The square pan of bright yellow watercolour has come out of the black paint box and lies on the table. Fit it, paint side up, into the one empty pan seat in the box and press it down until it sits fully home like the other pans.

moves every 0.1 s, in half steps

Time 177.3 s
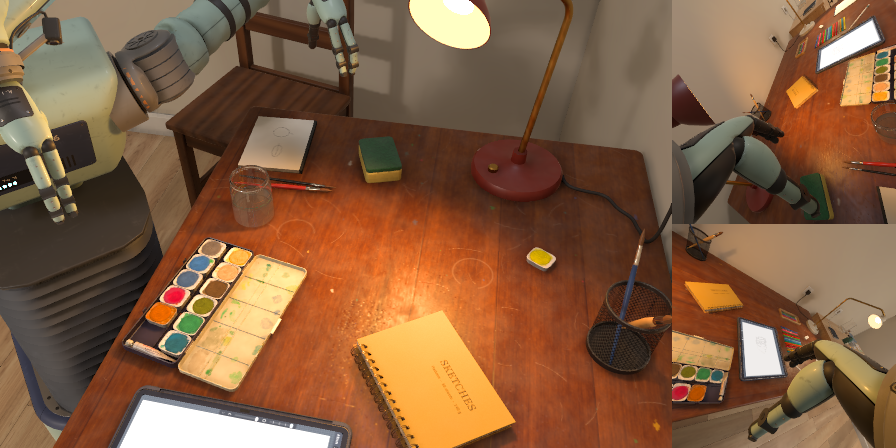C544 R421608378500600500554500416081t513490603i518589604m503590605e347576357 L496618467500600500446500584080t513510603i518411604m503410605e463616543

R496498502 L498496501m500501500
L500504496t500494501i500506501m500506500
R498496501 L506516489499498498500t500489501i500511501m500512500e522524490
L518534477496496495500t500489501i500512501m500512500e529538487
L529554463493496494500t500495500i500504500m500505500e527538486
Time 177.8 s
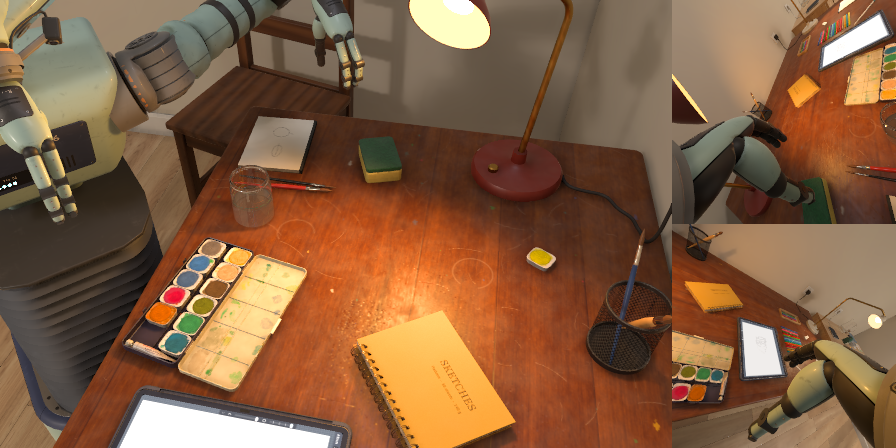C544 R421608378500600500554500416081t513490603i518589604m503590605e347576357 L498622464501600499445502583068t513501605i518421606m503420605e467620542

L537564455493496494500t500495500i500504500m500505500
R496498500 L540564452492494492500t500495500m500502500
L543560448490494493500t500483500i500511500m500506500
L544560446490494493500t500498500i500501500m500501500
L546558445492494492500t500502500
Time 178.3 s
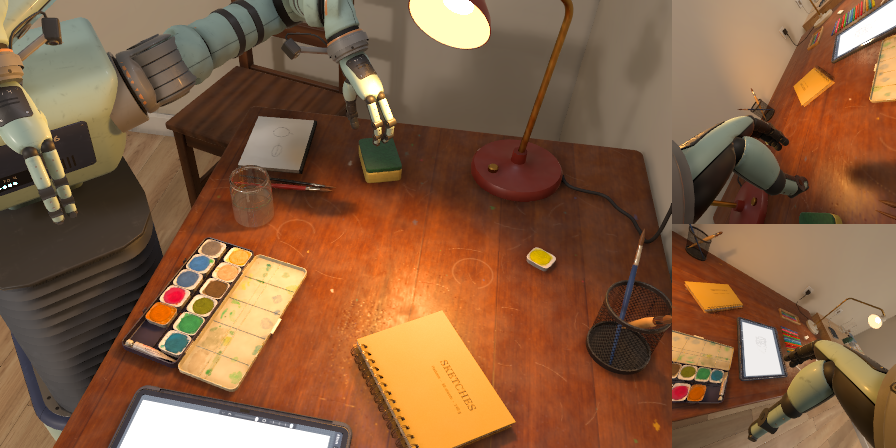C544 R421608378500600500554500416081t513490603i518589604m503590605e347576357 L512642448507599491441511580050t513490605i518428606m504426605e473627537

L549554443492494492500
L551548442491494491500
L552546440491494491500
L554542439490494493500
L556538438490494493500
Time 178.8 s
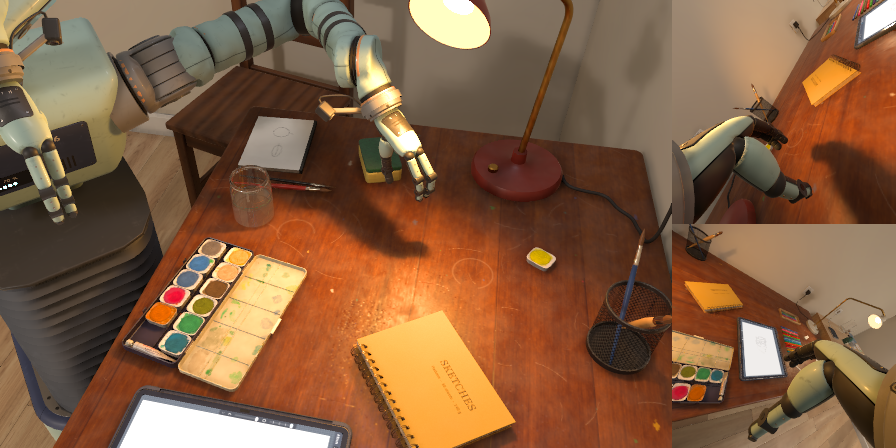C544 R421608378500600500554500416081t513490603i518589604m503590605e347576357 L527656431512598485437520576058t513496605i518425606m503425605e483625527

L558534437491494491500
L558530437491494491500
L547522448492494492500
L533512466493496494500
L518502481
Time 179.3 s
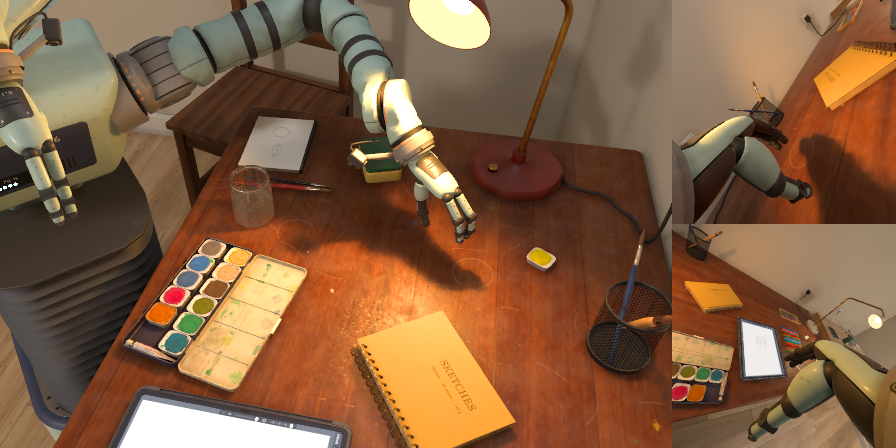C544 R421608378500600500554500416081t513490603i518589604m503590605e347576357 L540663417518596480436527572058t513496605i518425606m503425605e491618512

L506498493
hold
hold
hold
hold
L496492502
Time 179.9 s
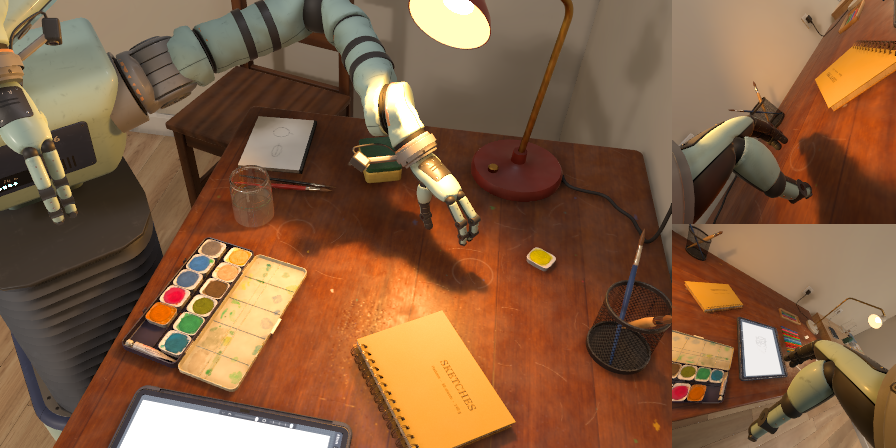C544 R421608378500600500554500416081t513490603i518589604m503590605e347576357 L540663416519596480436528571058t513496605i518425606m503425605e491617511

L495490502
hold
hold
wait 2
Le504504494
Le505518498
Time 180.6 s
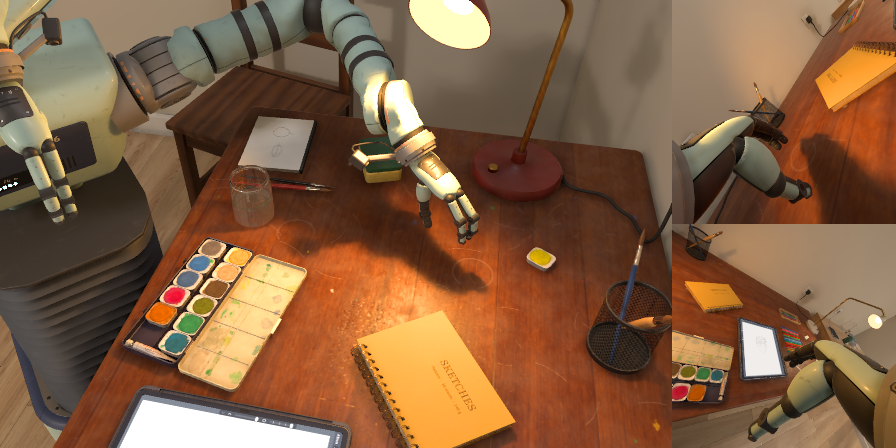C544 R421608378500600500554500416081t513490603i518589604m503590605e347576357 L540663416519596480436528571058t513496605i518425606m503425605e491618512

Le506526499
Le508536499
Le508546499
Le509552496
Le506562493
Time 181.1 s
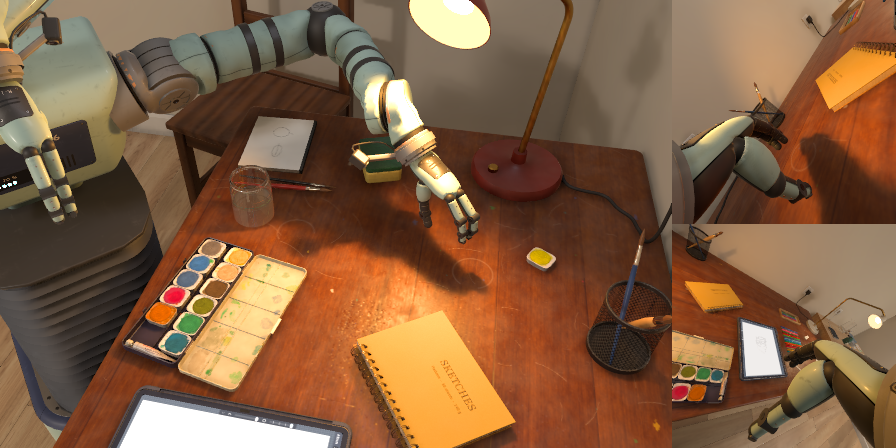C544 R421608378500600500554500416081t513490603i518589604m503590605e347576357 L540663416519596480436528571058t513496605i518425606m503425605e492630513

Le505552491
L496496500
hold
hold
L498496501
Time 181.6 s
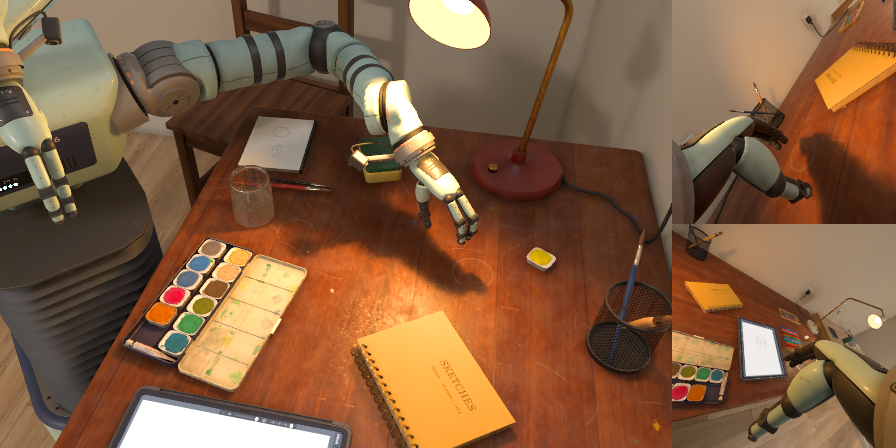C544 R421608378500600500554500416081t513490603i518589604m503590605e347576357 L540663416519596480436528571058t513496605i518425606m503425605e493637512

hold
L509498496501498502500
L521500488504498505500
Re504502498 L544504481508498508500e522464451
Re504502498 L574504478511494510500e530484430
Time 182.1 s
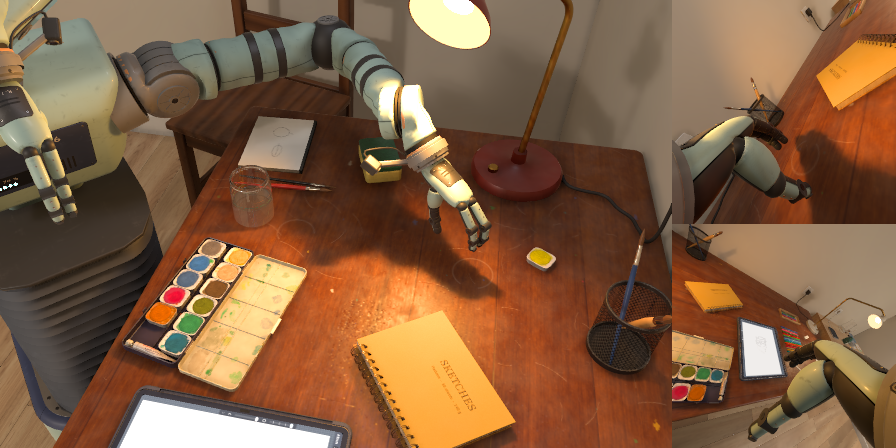C544 R421608378500600500554500416081t513490603i518589604m503590605e347576357 L545664413515597483434523571058t513496605i518425606m503425605e495632506

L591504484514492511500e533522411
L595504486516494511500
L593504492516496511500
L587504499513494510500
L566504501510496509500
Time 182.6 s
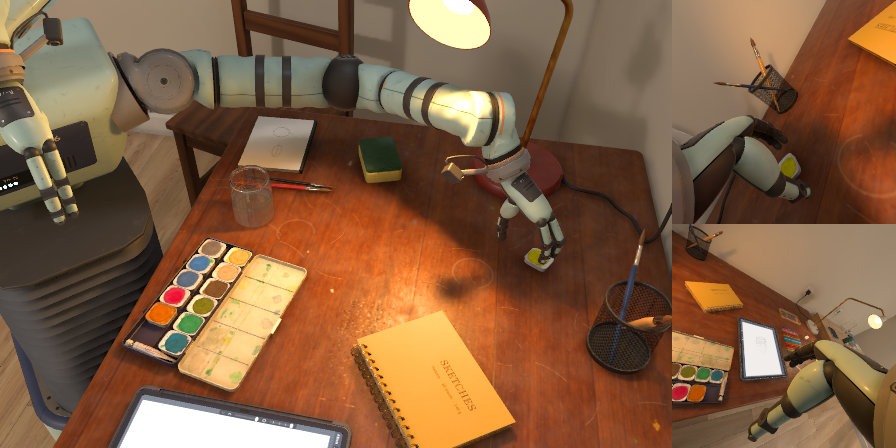C544 R422608378500600500554500416081t513490603i518589604m503590605e347576357 L569666411505600496428506569058t513496605i518425606m503425605e502638480

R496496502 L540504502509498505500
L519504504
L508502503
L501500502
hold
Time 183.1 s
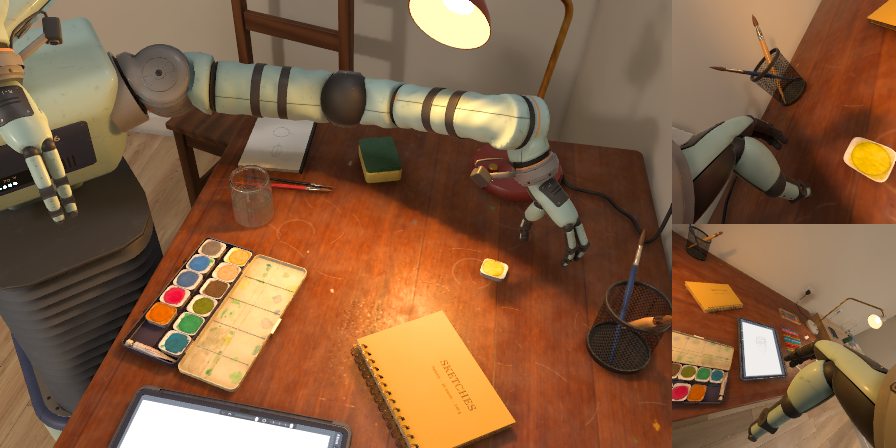C544 R421608378500600500554500416081t513490603i518589604m503590605e347576357 L578668412501600501427500568058t513496605i518425606m503425605e502637469

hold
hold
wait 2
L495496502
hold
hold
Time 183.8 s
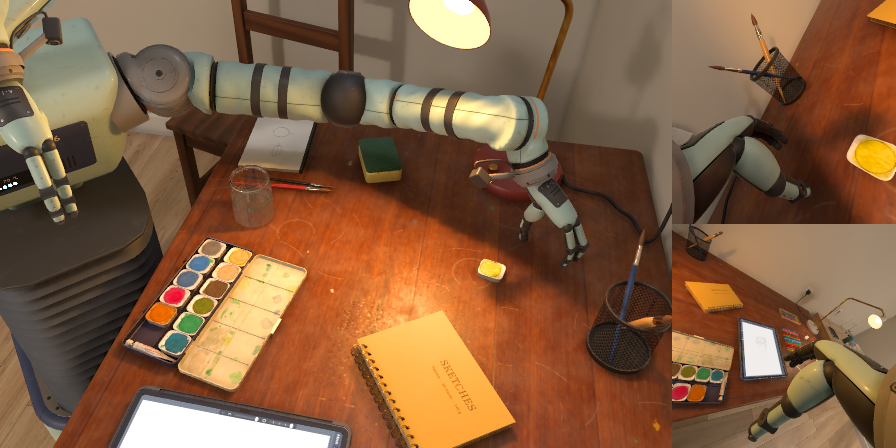C544 R421608378500600500554500416081t513490603i518589604m503590605e347576357 L578669412501600501427500568058t513496605i518425606m503425605e502638470

L486492498500494500500
L472490491500488500500
L454490485500480500500
L439492481500474500500
L434496484500472500500
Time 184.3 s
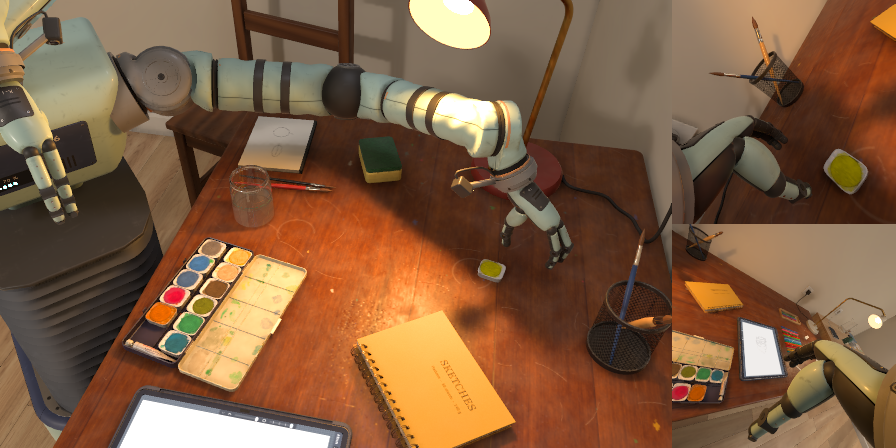C544 R421608378500600500554500416081t513490603i518589604m503590605e347576357 L569667408502600501418501557058t513496605i518425606m503425605e502638477

L435498487501474502500
L451500493501480502500
L468500497500488500500
L482498499500494500500
L488496499
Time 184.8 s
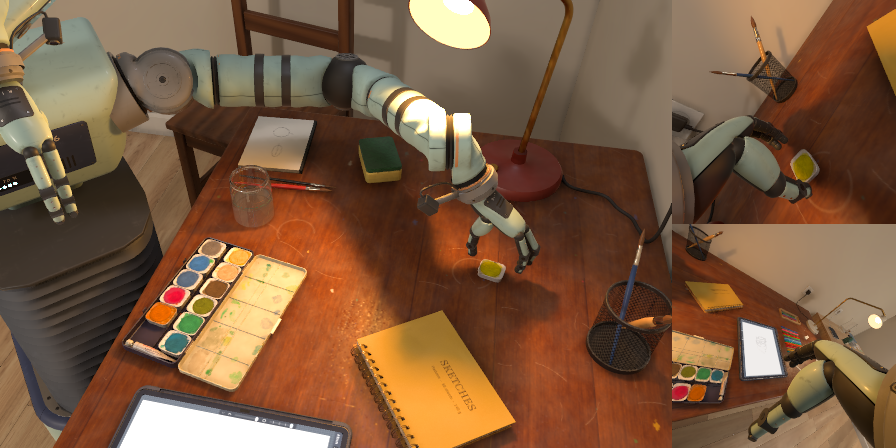C544 R421608378500600500554500416081t513490603i518589604m503590605e347576357 L558668406502600502410501543058t513496605i518425606m503425605e502637481

hold
hold
L496496502
hold
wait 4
L497494499
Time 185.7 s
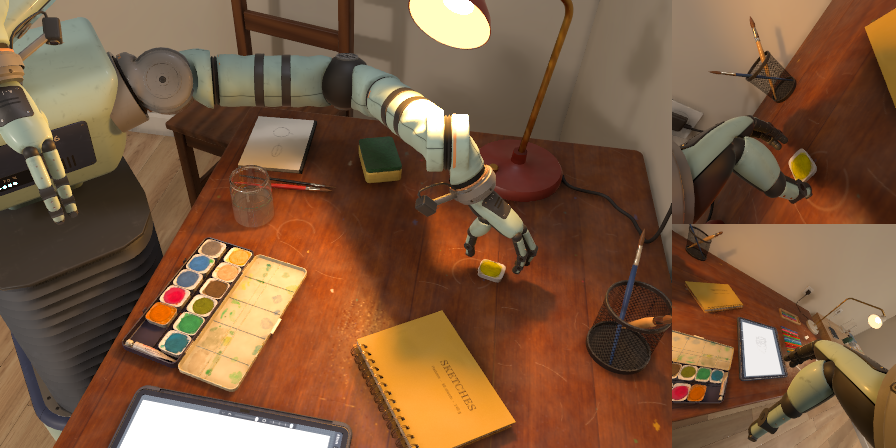C544 R421608378500600500554500416081t513490603i518589604m503590605e347576357 L558668406501600502410500543058t513496605i518425606m503425605e502637481

hold
L498496501
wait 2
L498500501t500496500i500504500m500505500
L498506501
L499514503t500496500i500504500m500505500
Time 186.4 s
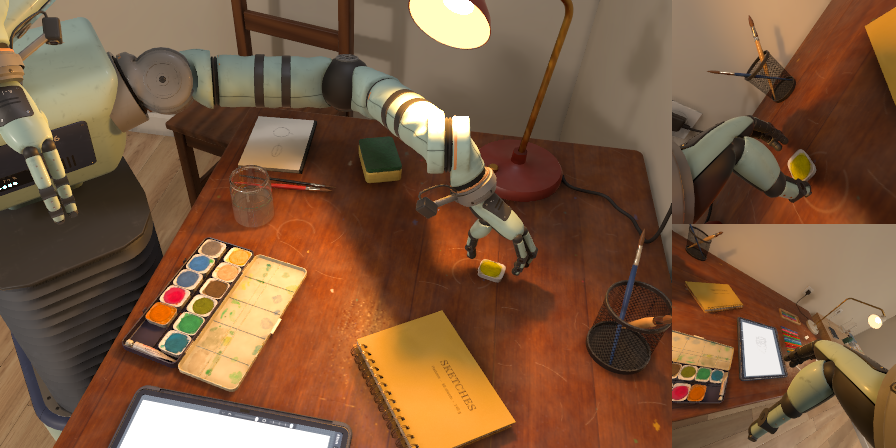C544 R421608378500600500554500416081t513490603i518589604m503590605e347576357 L558669406501600502410500543053t513494605i518428606m504428605e502637481

L499516503498500501500t500496500i500504500m500505500
L498512501t500496500i500504500m500505500
L498506501i500505500m500505500
Lt500496500i500505500m500505500
Lt500496500i500505500m500505500
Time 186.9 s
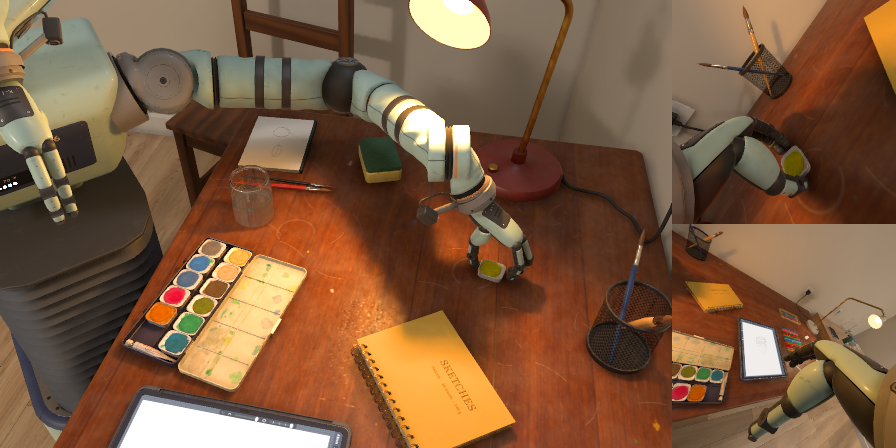C544 R421608378500600500554500416081t513490603i518589604m503590605e347576357 L558673406501600501410500543042t513489605i518434606m504435605e502639481

L496496502t500496500i500505500m500505500
L496498502t500496500i500506500m500505500
Lt500496500i500506500m500505500
Lt500499500i500501500m500501500
Lt500495499i500502499m500501499
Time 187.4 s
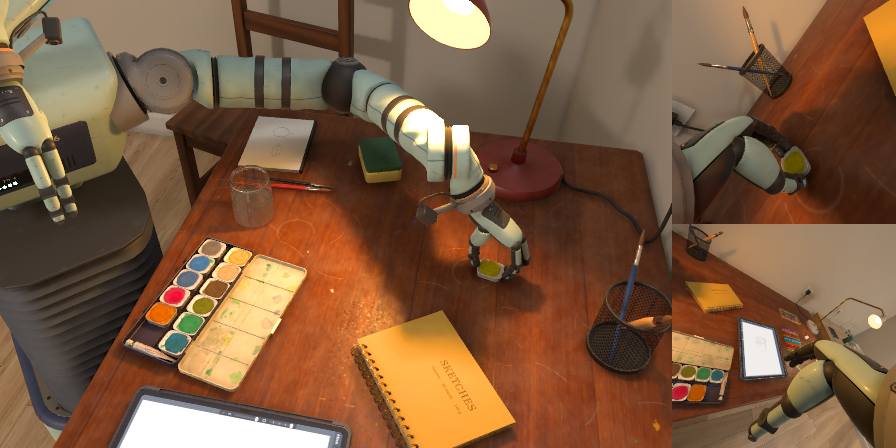C544 R421608378500600500554500416081t513490603i518589604m503590605e347576357 L558673406501600501410500543034t513486605i518439605m504439605e502639482

Lt500490499i500505499m500502499
Lt500487498i500507499m500503499
Li500507499
Lt501488498i500508498m500505499
L498496501t501493499i500505499m500504499
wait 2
L496496500
L496494500
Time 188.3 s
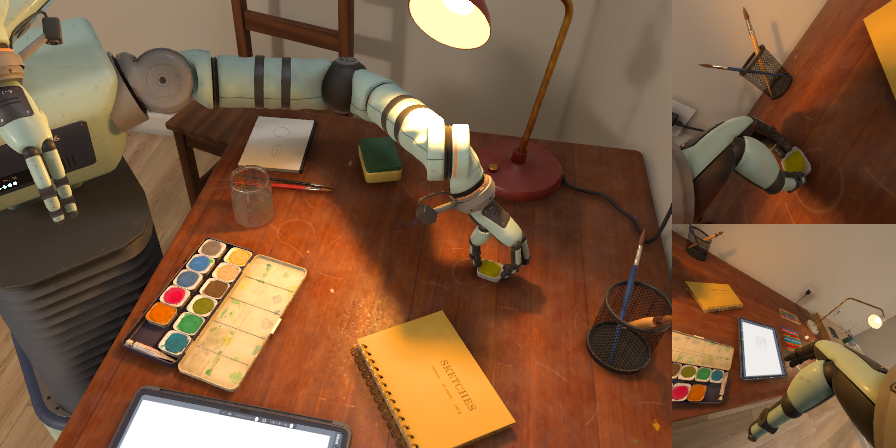C544 R421608378500600500554500416081t513490603i518589604m503590605e347576357 L558672406501600501410500543027t513482604i518442605m503442605e502639481

L496494500t500493499i500505499
L488488499t500495499i500504499m500502500
R496496500 L474478496t500494499i500504499m500503500
R486496493 L449468490500500500500t500493498i499504499
R475498487 L425466485t500492498i499505499m500504499
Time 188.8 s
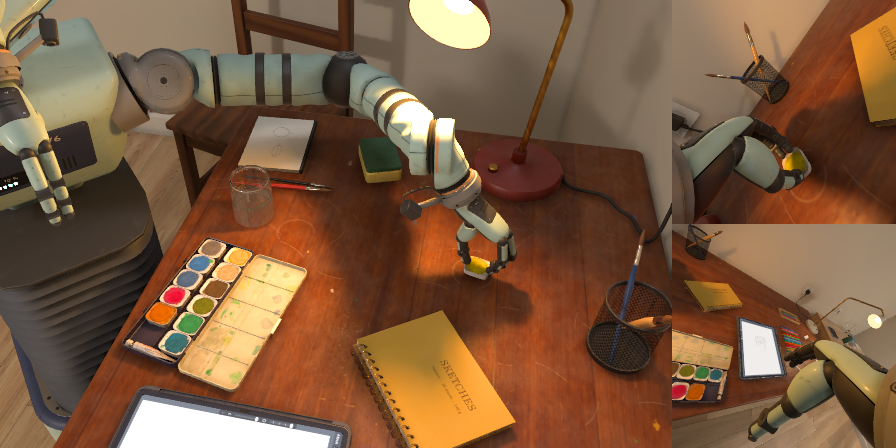C544 R420608377500600500554500416081t513490603i518589604m503590605e346576356 L550668404501600501410500543024t513480604i518444605m503442605e502637483

R457498477 L408468480
R444496468 L398472477501498502500
R439496461 L395478476
R439498461 L395480476
R439498461 L395482476
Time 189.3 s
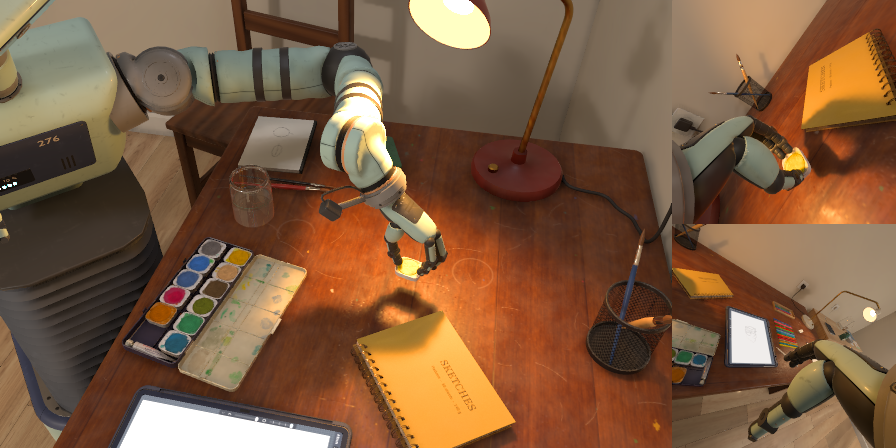C544 R405608368500600500554500416081t513490603i518589604m503590605e330579351 L523663398501600501409500542024t512480604i517444605m503442605e502632482

R440496463 L395484476
R443498466 L395486476499498503500
R449498470 L393488475
R462496478 L393490475
R476498486 L395490475
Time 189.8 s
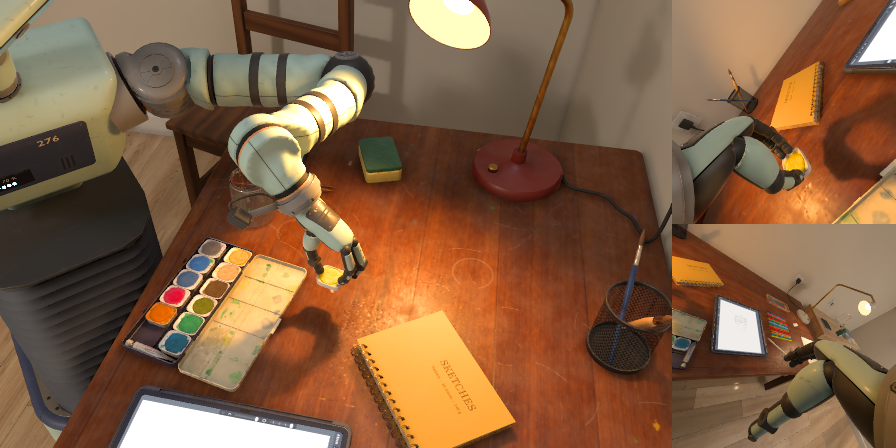C544 R392608360500600500554500416081t513490603i518589604m503590605e314583350 L494660392500600501409500541024t512480604i517444605m503442605e502631471

R489498494 L395492475
L395494475500498500500
L394494477e480448415
L394496477e472430416
L394498477e462428414
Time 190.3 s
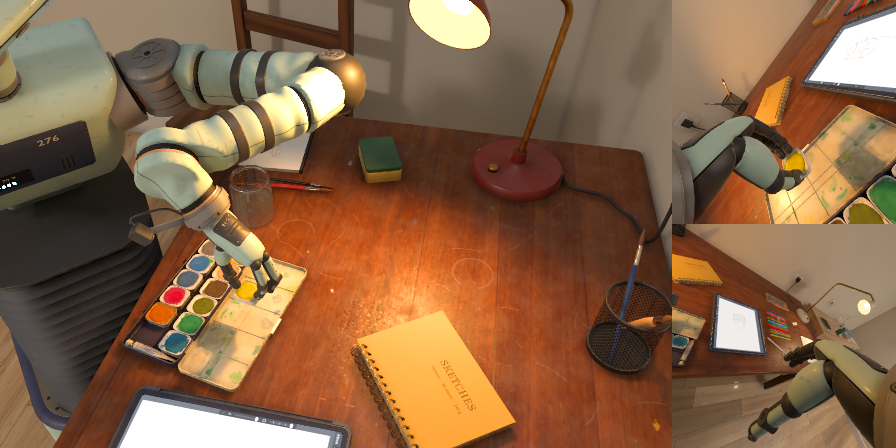C544 R392608359500600500554500416081t513490603i518589604m503590605e313584350 L466660385501600500408501540024t512480604i517445605m503442605e498618449

L395500476e450430413
L395502476501498502500e433418414
Re502500499 L396506478e410396422
L404512481e396394434
L418518484499500503500e398420447
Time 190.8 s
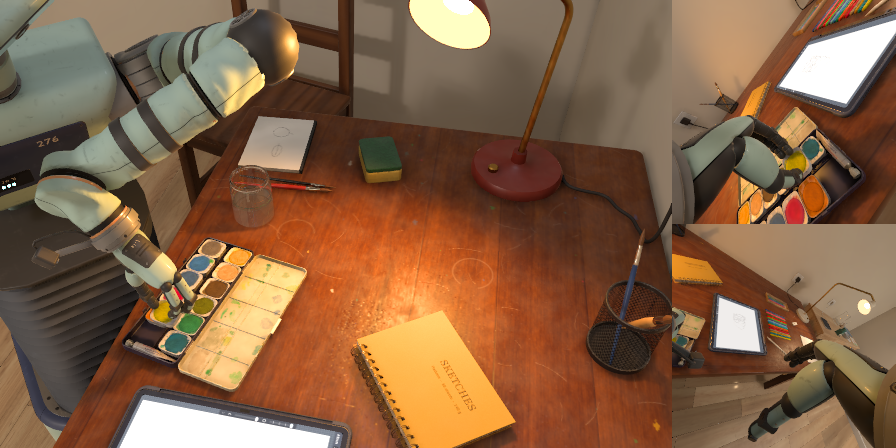C544 R391608359500600500554500416081t513490603i518589604m503590605e313584350 L438664379501600501408501539021t513479604i517448604m503441606e475592427

L444518488t501493499e422454462
L471516493e455480478
L488512499e477492488
Re506508493 L496506502e489498494
L499500503
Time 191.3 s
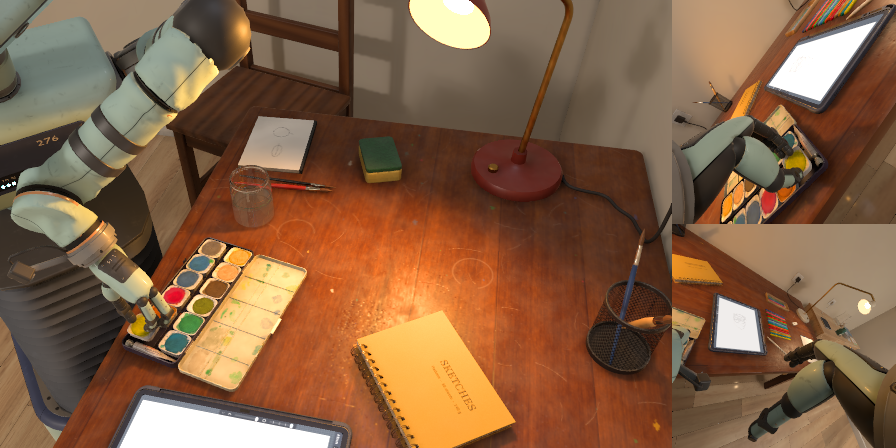C544 R391608359500600500554500416081t513490603i518589604m503590605e313584350 L432668377500600501408500539021t513479604i517449604m503441606e462584421

hold
hold
hold
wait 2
R500494504 L502498504
hold
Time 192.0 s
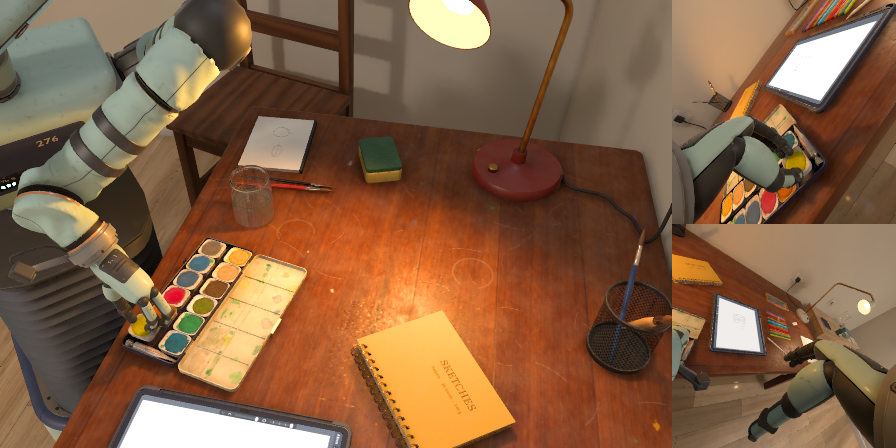C544 R391608359500600500554500416081t513490603i518589604m503590605e313584350 L432668377500600501408499539021t513479604i517449604m503441606e462584422

L502498504
hold
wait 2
L500500504493502499500e484484503
L499502507486506498500e452452510
R500496504 L499502507488506499500e453458508
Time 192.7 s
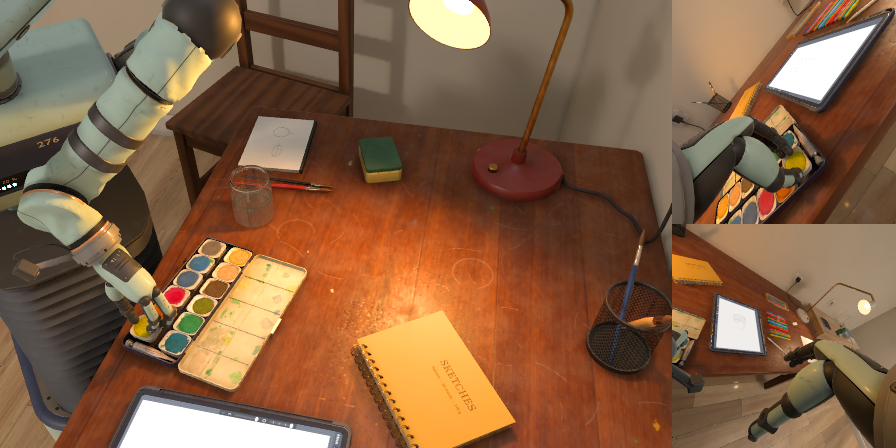C544 R392608359500600500554500416081t513490603i518589604m503590605e313584350 L432669378500600495409502541021t513478604i517449604m503441606e457578423

L500502504
L501506502e487498495
L502506499e484498494
L501502502e489500496
L499500503
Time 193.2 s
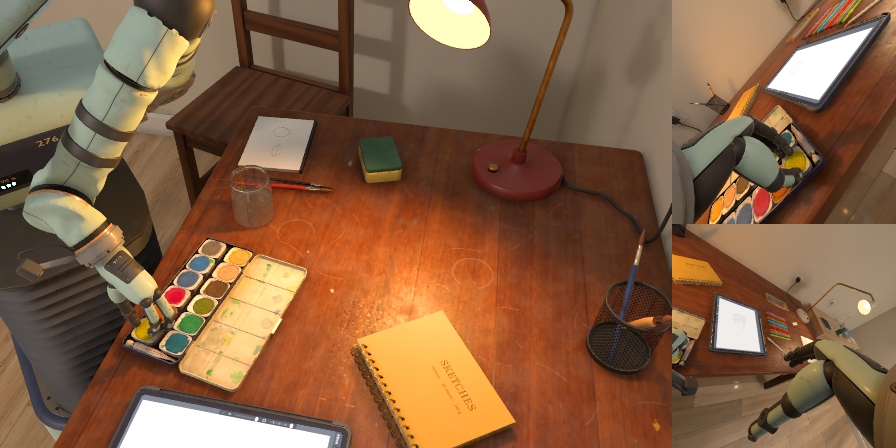C544 R392608359500600500554500416081t513490603i518589604m503590605e313584350 L433671378500600494410503542021t513479604i517449604m503441606e452575423

hold
hold
hold
L499498503
L497498503
hold
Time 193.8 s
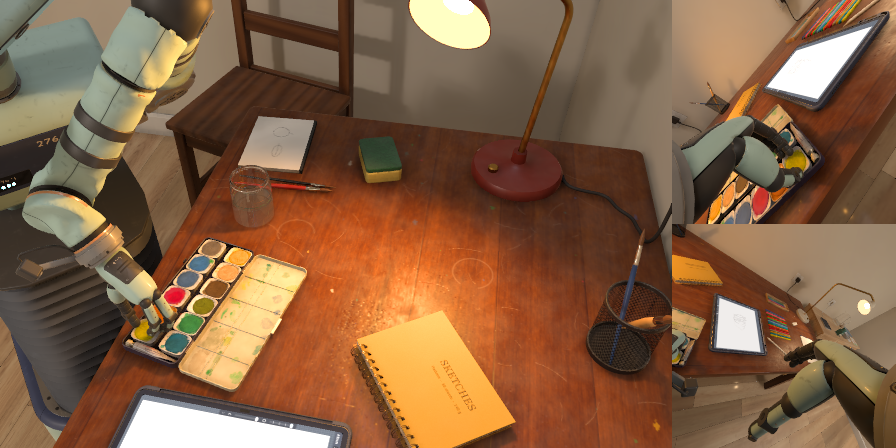C544 R392608359500600500554500416081t513490603i518589604m503590605e313584350 L432671378500600494409503542020t513478604i517449604m503440606e451575423

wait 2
Lt500495499i500499500m500505498
Lt500499500i500495501m500502499
Lt499504500i501490501m500498499
Lt499506501i501490502m500497500
Lt499507501
hold
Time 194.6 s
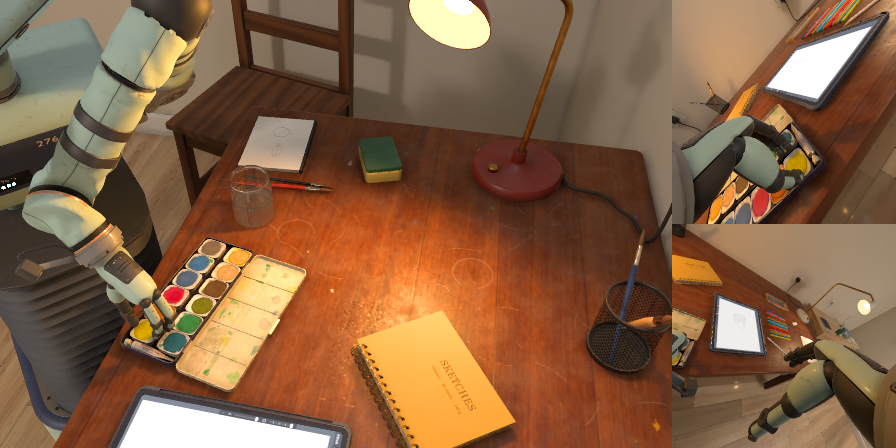C544 R392608359500600500554500416081t513490603i518589604m503590605e313584350 L432671378500600494409503542030t513482604i518439606m503438605e451575423

Lt500504500i500499500
hold
Lt500503500
hold
L499494503
L499492503
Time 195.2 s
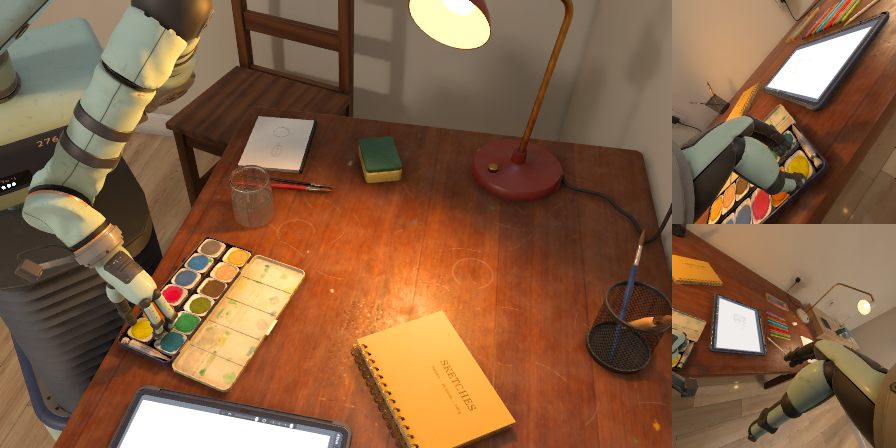C544 R392608359500600500554500416081t513490603i518589604m503590605e313584350 L432671378500600494409503542034t512485604i518438606m503438606e451575423

L501492502t500501500
L501492502t500499500
L499492503t500498500e508506499
L499494503e507508497
Le503506497
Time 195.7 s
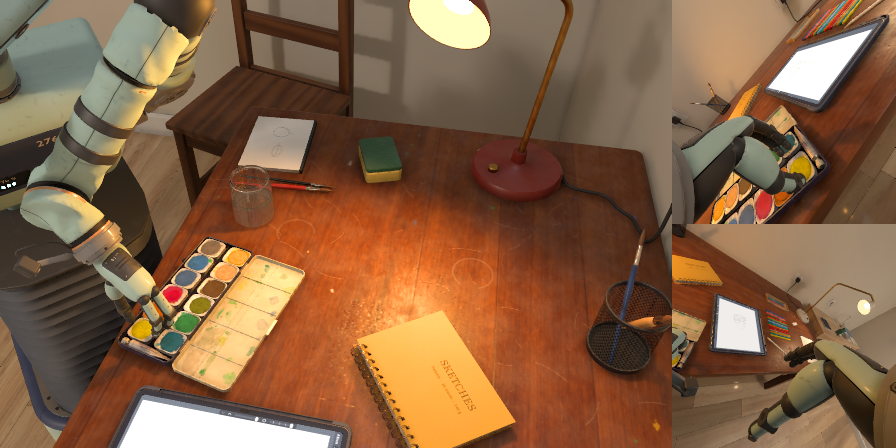C544 R392608359500600500554500416081t513490603i518589604m503590605e313584350 L432670378500600494409503542034t512485605i518438606m503438606e452575424

hold
hold
L495496502506500499500t500495500i500506500m500506500
L488498503513500499500
L492500501509500500500t500495500
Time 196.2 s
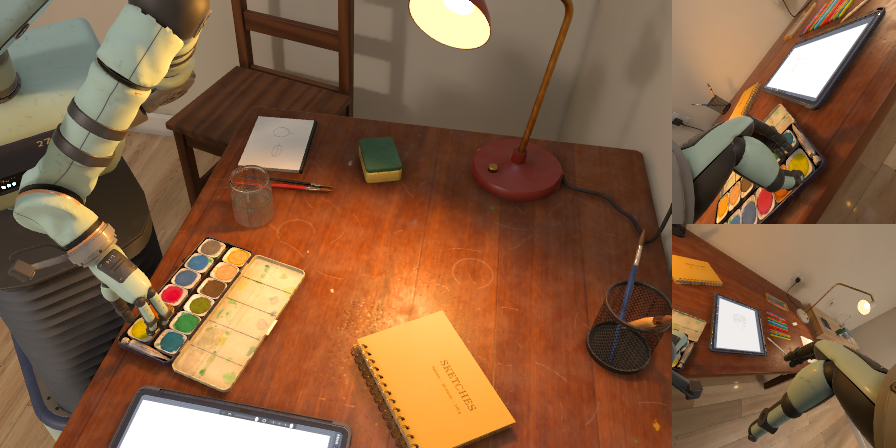C544 R392608359500600500554500416081t513490603i518589604m503590605e313584350 L431670378501600499410501543025t513481605i518443606m503442606e451575423

L496500502t500498499m500501499
L501502502t500498500i500502500m500501500
L501504502t500499500
L501506502m500501500
L499506503t500499500i500499500
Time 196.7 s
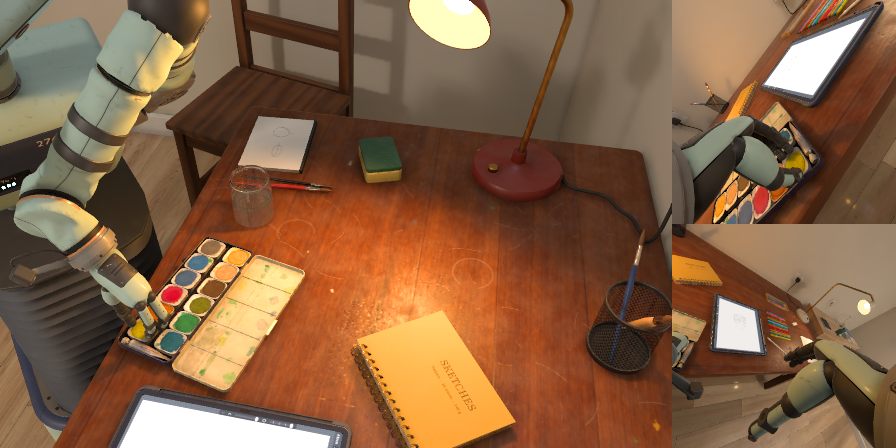C544 R392608359500600500554500416081t513490603i518589604m503590605e313584350 L431671378500600500409501542021t513478604i518445606m503444606e451576422

L499504503t500499500i500499500
L499504503
L501498502
L501492502
R501496502
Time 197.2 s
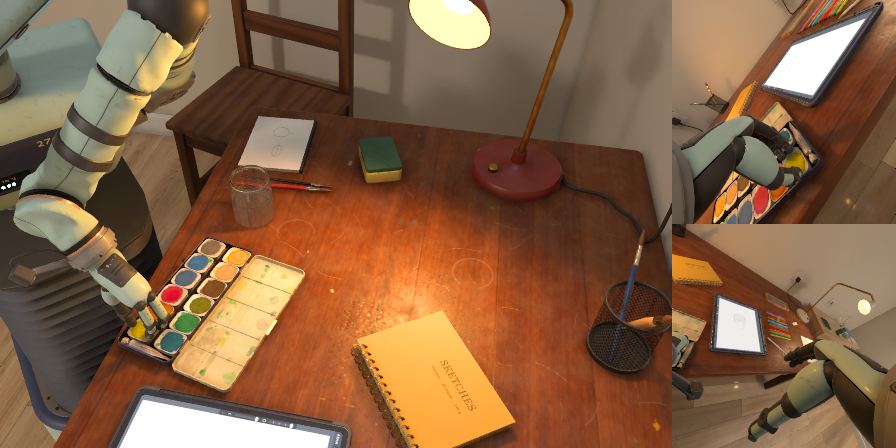C544 R392608359500600500554500416081t513490603i518589604m503590605e313584350 L430671378500600500409501542020t513477604i518444606m503444605e450576422

hold
hold
hold
L501482502t500503500i500497500m500497500
L505468502t500508500i500492500m500492500
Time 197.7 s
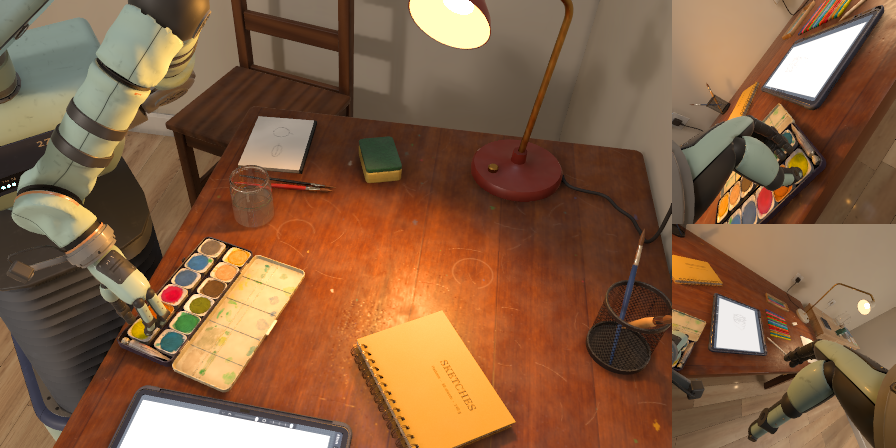C544 R392608359500600500554500416081t513490603i518589604m503590605e313584350 L431669378500600500409501542023t513478604i518443606m503443605e451575423

L517450503t500514500i500487500m500487500
L530436504t500517500i500483500m500483500e547490542
L548438505t500519500i500482500m500482500e569504546
L562448506t500514500i500486500m500486500e575516546
L568456505e575524546
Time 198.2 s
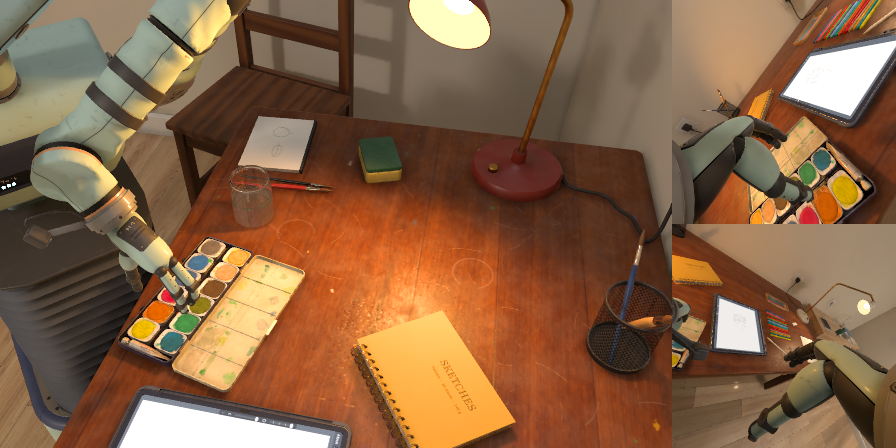C544 R392608359500600500554500416081t513490603i518589604m503590605e313584350 L443654379500600500410500543068t513501605i518420606m503420605e464573435

L572464505e564524546
L570472504e549520542
L562478506e546524534
L544484505e538526522
L528490503e524522509
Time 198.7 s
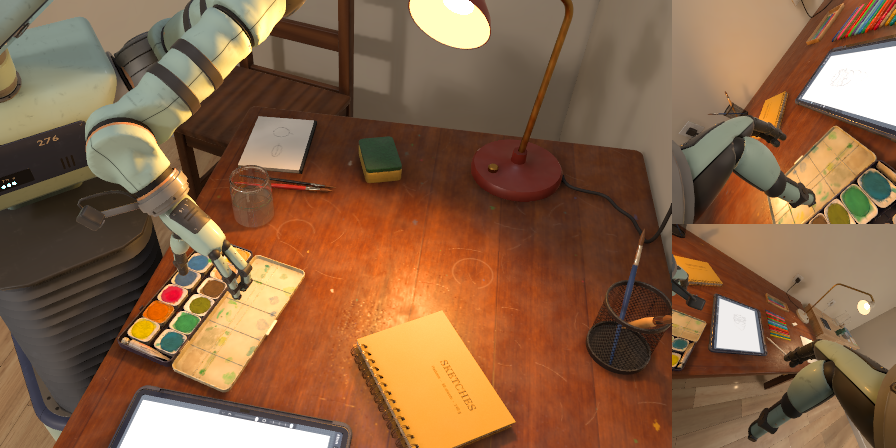C544 R392608359500600500554500416081t513490603i518589604m503590605e313584350 L459648379500600500409500542072t512503605i518418606m503418605e478579446

L512496501e512514501
L503496501e505508496
hold
hold
hold
hold
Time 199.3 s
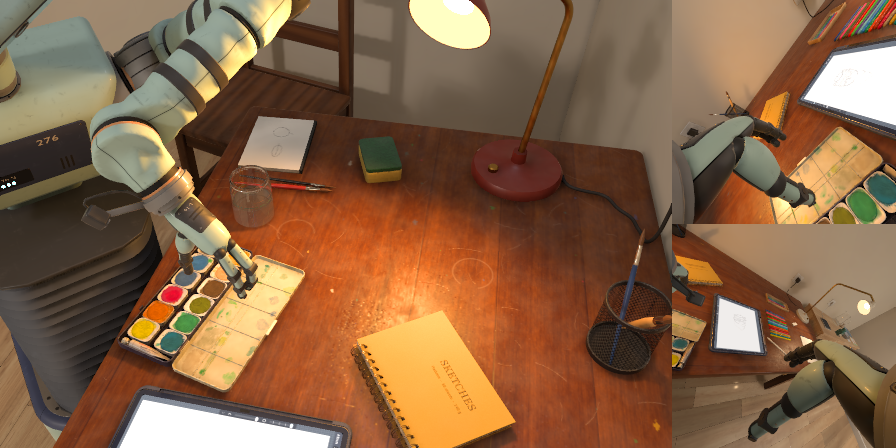C544 R392608359500600500554500416081t513490603i518589604m503590605e313584350 L460648379501600500409501542072t512503605i518418606m503418605e480580447

L498498501
hold
hold
hold
hold
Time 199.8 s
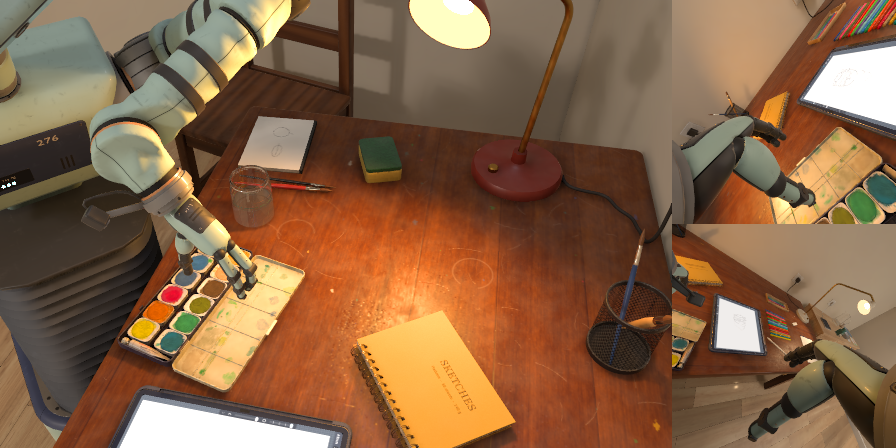C544 R392608359500600500554500416081t513490603i518589604m503590605e313584350 L460648379501600500409501542072t512503605i518418606m503418605e480580447

hold
hold
hold
hold
hold
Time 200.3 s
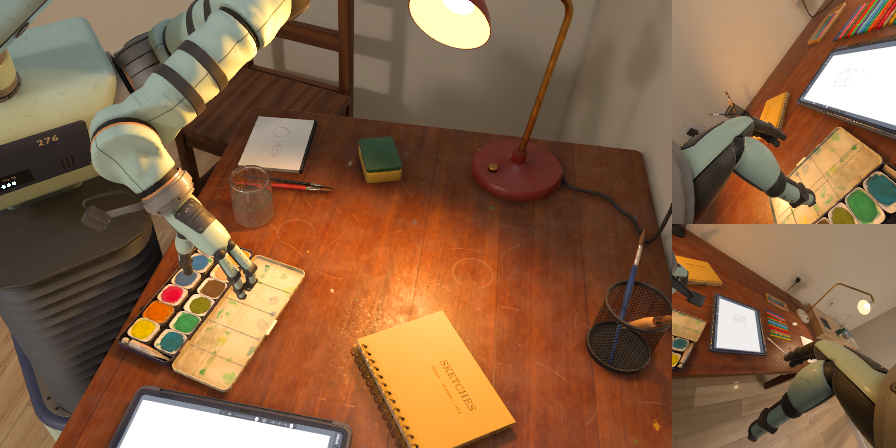C544 R392608359500600500554500416081t513490603i518589604m503590605e313584350 L460648379501600500409501542072t512503605i518418606m503418605e480580447

done
